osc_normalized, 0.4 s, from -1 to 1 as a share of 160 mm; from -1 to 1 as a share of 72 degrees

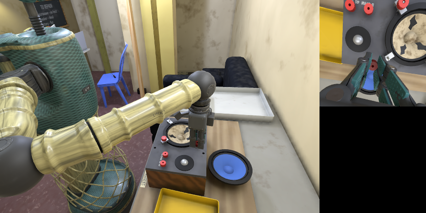R 804 -180 1066, 0 0 -100, 4 100 0, 15. Base. Camera 854 -664 1551, -30 78 -56, 95 31 -8

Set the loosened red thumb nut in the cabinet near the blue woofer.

[0.086, -0.286, -0.033, -0.002, 0.000, -0.644, 1.00, 0.000, 0.000, 0.000]
